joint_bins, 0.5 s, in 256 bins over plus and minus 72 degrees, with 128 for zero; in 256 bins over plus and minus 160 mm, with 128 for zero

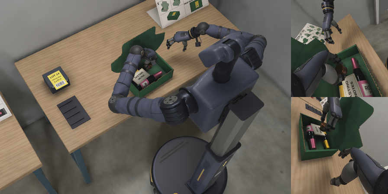R joints 30 55 -43 105 70 -46 -16, 522 -217 913, 10 10 -99, 68 72 14, 82, tips 15 -2 124, 24 95 126, 7 96 125, -10 40 66, -22 39 60. L joints 53 25 -64 91 71 -63 -22, 514 -6 925, -1 0 -100, -23 97 0, 30, tips 15 -23 124, 24 -67 125, 6 -69 125, -10 -43 56, -22 -42 51. Torso joints 765. Base. Camera -375 770 2502, 39 -34 -86, -60 -80 4

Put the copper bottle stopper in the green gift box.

128 128 128 128 128 128 128 218 128 128 128 128 128 128 128 128 128 128 128 128 128 128 128 126 111 121 103 123 139 121 40 128 128 128 127 128 128 128 128 128 128 128 128 128 128 128 128 128 128 128
